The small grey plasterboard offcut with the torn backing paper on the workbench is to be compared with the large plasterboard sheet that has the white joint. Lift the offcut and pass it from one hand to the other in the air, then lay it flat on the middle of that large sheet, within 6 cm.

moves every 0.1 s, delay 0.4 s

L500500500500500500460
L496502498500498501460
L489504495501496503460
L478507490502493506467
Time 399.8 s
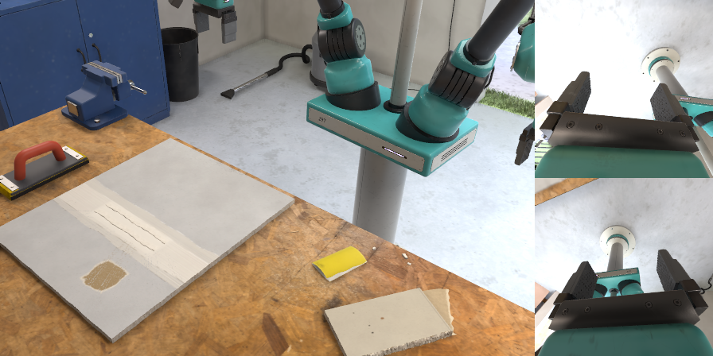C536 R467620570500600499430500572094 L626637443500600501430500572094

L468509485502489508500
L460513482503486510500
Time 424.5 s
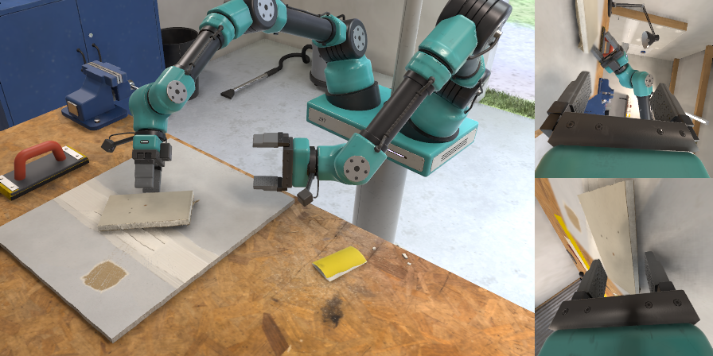C536 R433676482499570429501571570060 L492655478400500501500400500093

R500492510500500500534
R500482519
R500473525
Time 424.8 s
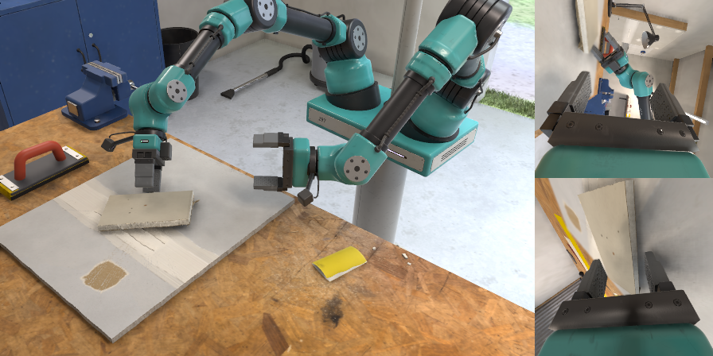C536 R433676482499570429501571570060 L492655478400500501500400500093

R500466529
R501466528501500499500
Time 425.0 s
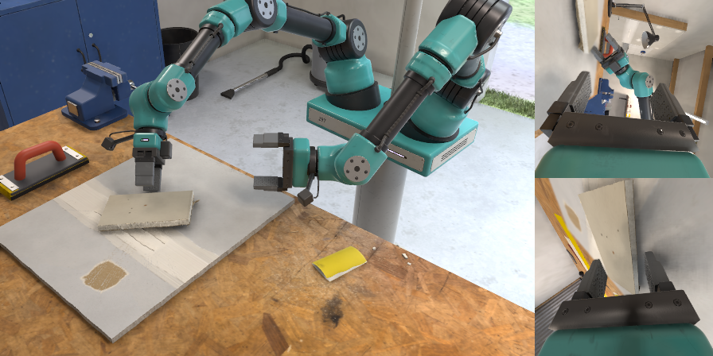C536 R433674484499570429501571570061 L492655478400500501500400500093

R500471522
R500482514
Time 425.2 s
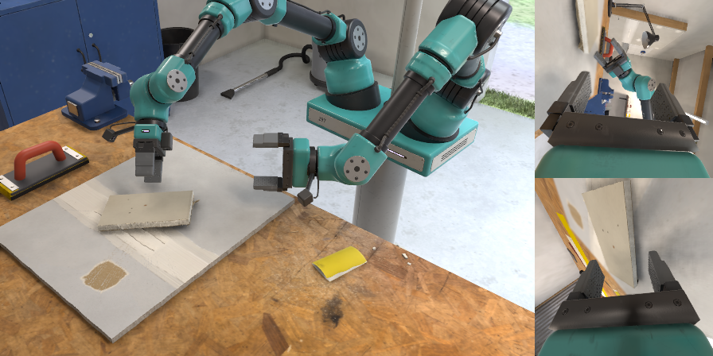C536 R433668489499570429501571570079 L492655478400500501500400500093

R500493506
R500497502
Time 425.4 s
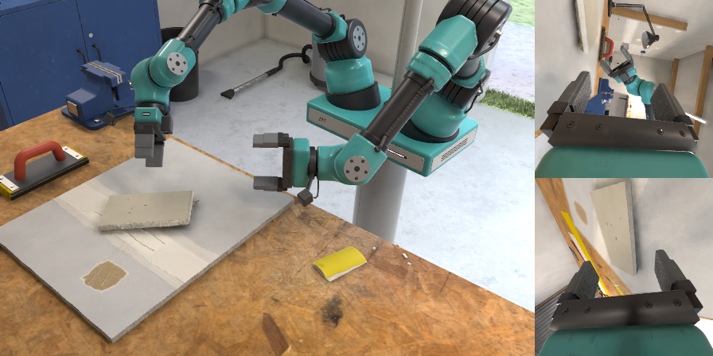C536 R433660496499570429501571570094 L492655478400500501500400500093

hold
hold
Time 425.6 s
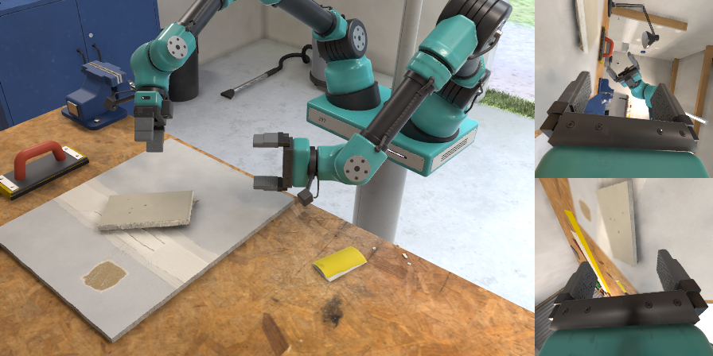C536 R433657498499571429501571571094 L492655478400500501500400500093

R507502492 L505498500
R515503482 L513496500
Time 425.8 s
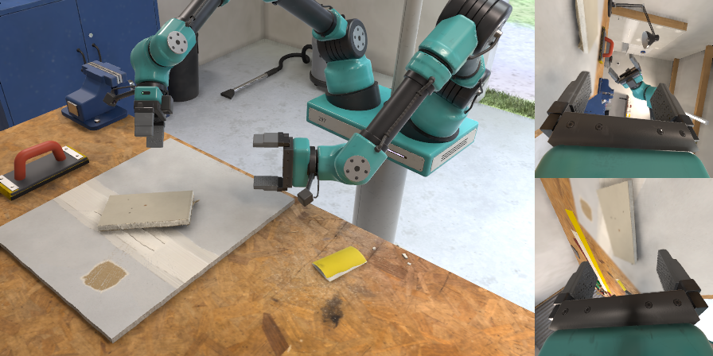C536 R433656499499571429501571571094 L492655478400500501500400500093

R524505471 L524492499
R530506462500499500500 L532489499
R535507458 L539485499
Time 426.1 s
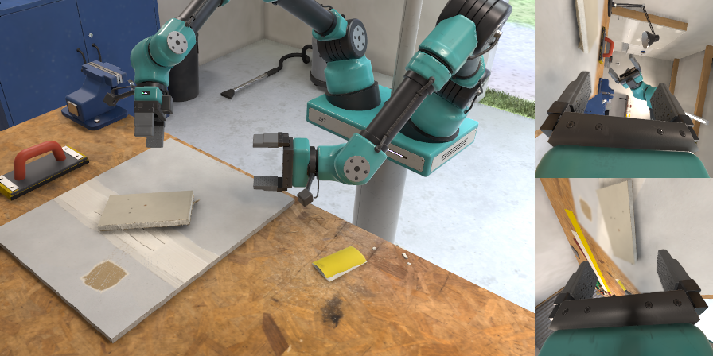C536 R433656499499571429501571571094 L492655478400500501500400500093

R534508459 L541485500
R535507458 L541485500
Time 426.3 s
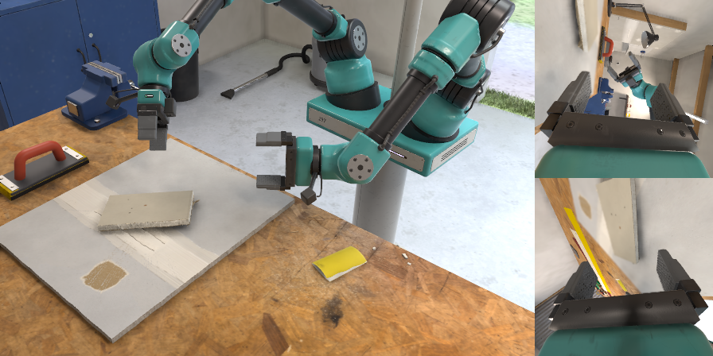C536 R437657494499571430501570571094 L496654478400500501500400500093

R533508459500499501500 L536488500
R531509463 L526490500
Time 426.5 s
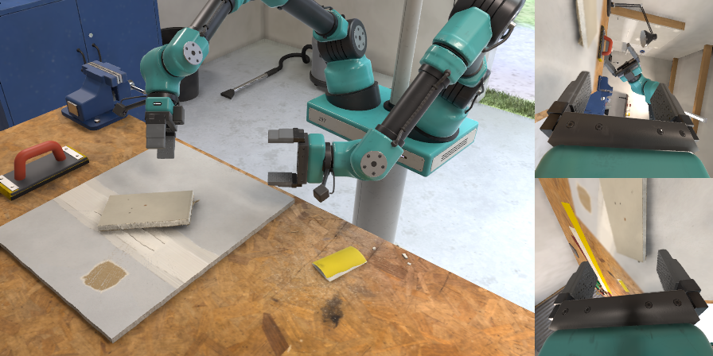C536 R445658485500571430500570571094 L503651478400500501500400500093

R526514469 L516494500
R515519481 L507498500
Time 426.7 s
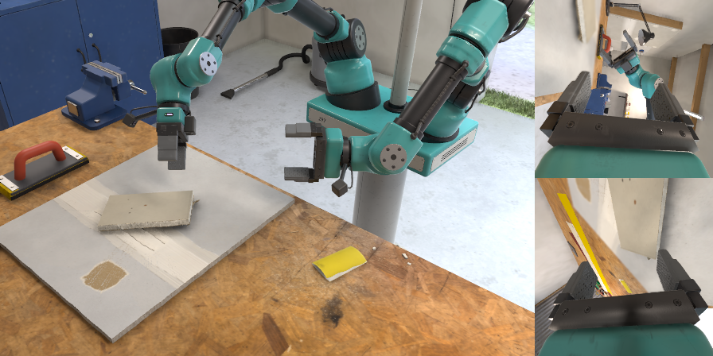C536 R452660476500571430500570571094 L513647478400500501500400500093

R505523493
R497519499
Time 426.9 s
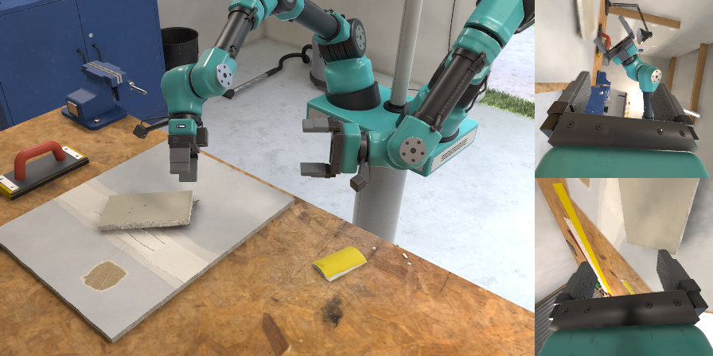C536 R458661469500571430500570571094 L519645478400500501500400500093

R492513500
R487505500
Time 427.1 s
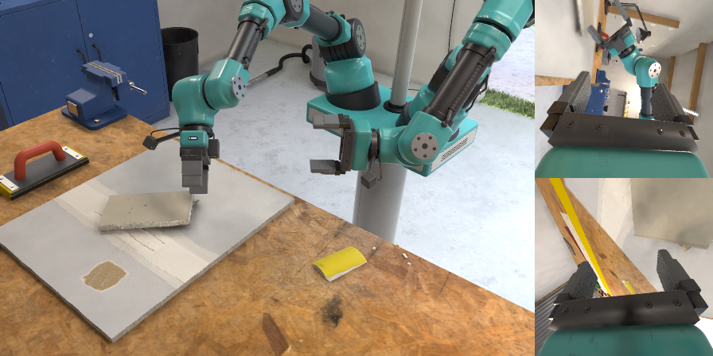C536 R464664462501571430499570571094 L522644478400500501500400500093

R485502500
R485501500
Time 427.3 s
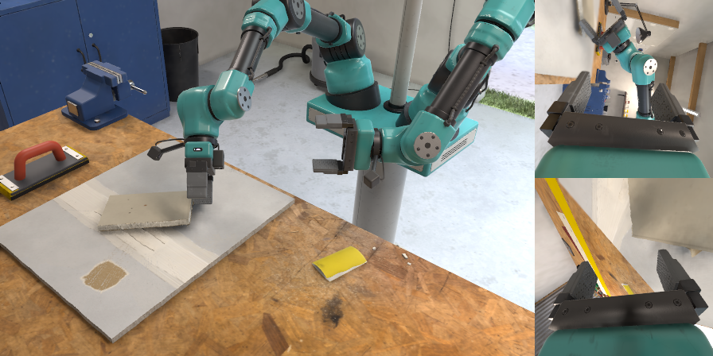C536 R465670461501571430499570571094 L523644478400500501500400500093

R485500500 L500500500
R488500500
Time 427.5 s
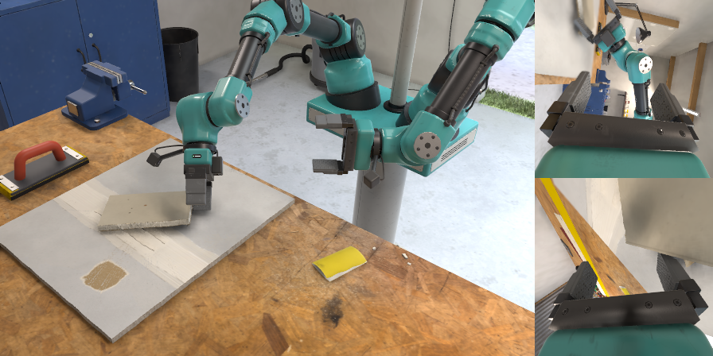C536 R463672460500571430499570571094 L523644478400500501500400500093

R491500500
R496500500
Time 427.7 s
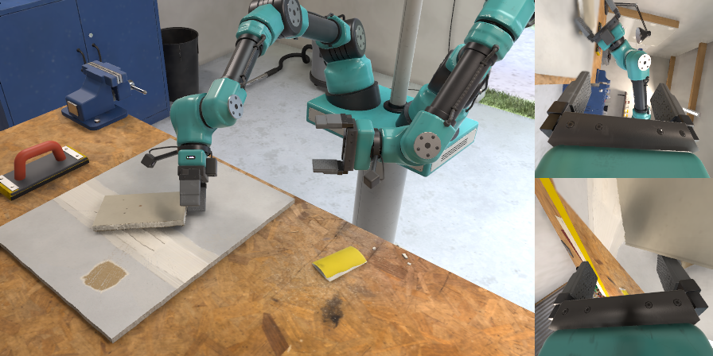C536 R459672460500571430499570571094 L523644478400500501500400500093

hold
hold
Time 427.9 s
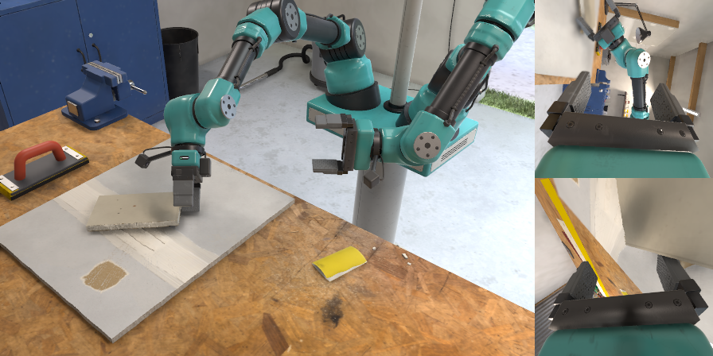C536 R456672460500571430499570571094 L523644478400500501500400500093

R500496503
R500492508
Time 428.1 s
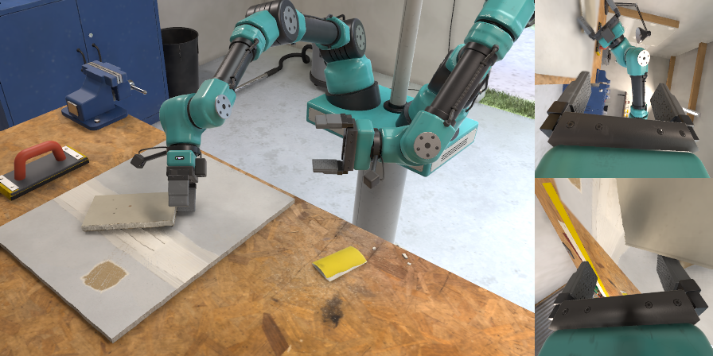C536 R455672460501571430499570571094 L523644478400500501500400500093

R501488513
R501486516
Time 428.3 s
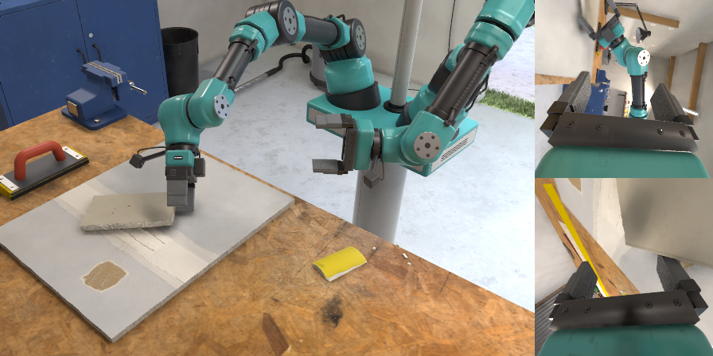C536 R455672460500571430499570571094 L523644478400500501500400500093

R501486514
R501491510
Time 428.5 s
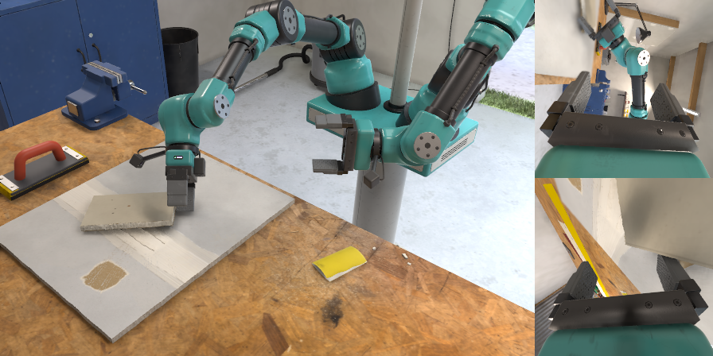C536 R455672461500571430499570571094 L523644478400500501500400500093

R501496505
hold
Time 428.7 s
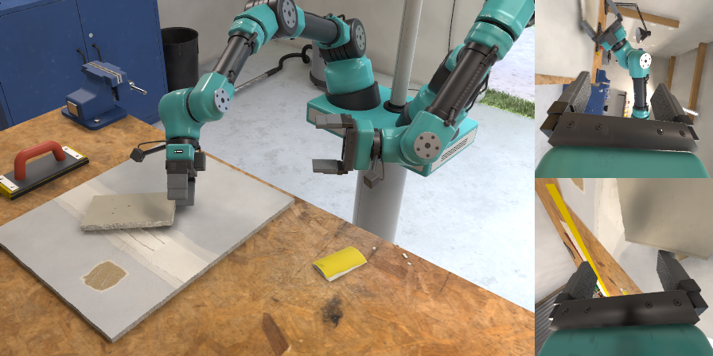C536 R455668465500571429499571571094 L523644478400500501500400500093

hold
R499504497
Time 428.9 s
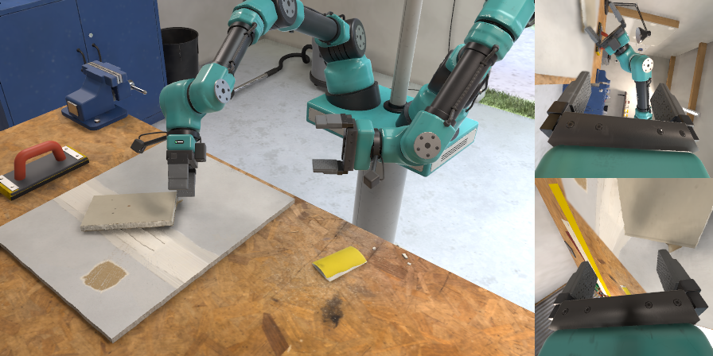C536 R455665467500571429499571571094 L523644478400500501500400500093

R499509495
R500514495
